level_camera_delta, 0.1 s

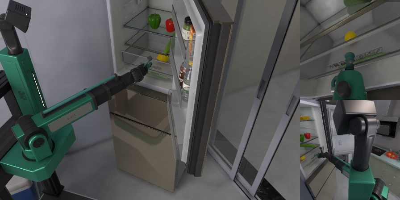R 4 950 1462, 45 17 88, 85 20 -48, 40. Camera 2133, 0 65 76, 100 0 0

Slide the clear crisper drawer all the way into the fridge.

R503500505500500500500
